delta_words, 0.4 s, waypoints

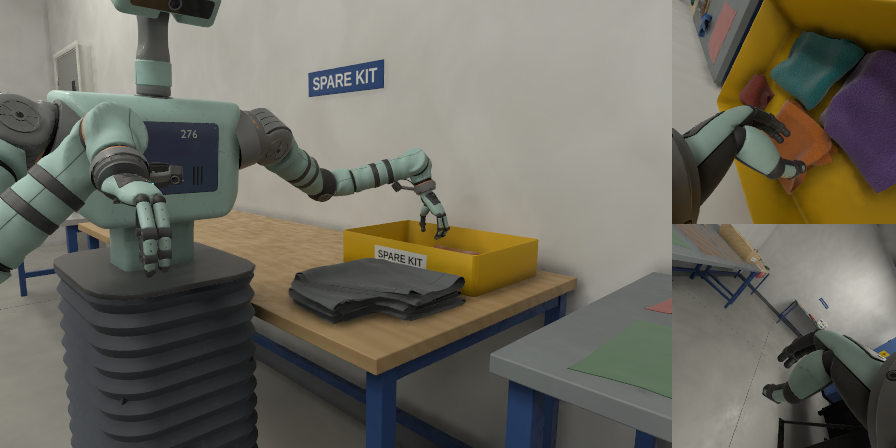R -199 128 519, 17 95 -26, 51 -31 -80, 37, tips 13 14 104, 17 64 105, 3 64 105. L 274 251 1398, -6 95 32, -67 -28 69, 39, tips 13 -14 105, 18 -65 105, 3 -65 105. Base. Camera 349, 0 16 99, 100 0 0

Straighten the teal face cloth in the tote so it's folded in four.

R right 0 open 1t500500500i500500500m500501500 L right 4 up 1 near 7 tipaway 0 open 5t500504500i500496500m500496500 B500500500
